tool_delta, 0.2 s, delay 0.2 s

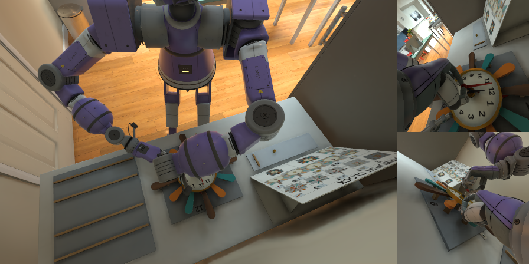R -119 767 269, 48 85 -21, 78 -52 -35, 0, tips 33 78 95, 29 110 121, 5 40 64, -10 37 58. L 13 707 226, 0 100 0, -71 0 -70, 3, tips 19 -33 106, 19 -58 108, 7 -45 67, -10 -42 59. Base. Camera 785, 3 88 48, 100 -3 0

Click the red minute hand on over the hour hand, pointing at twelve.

R500499506503499501500t500500500i499505498m500500500r500500500 L498500503500500503497t500499499i500503498m500500500r500500500 B500500500
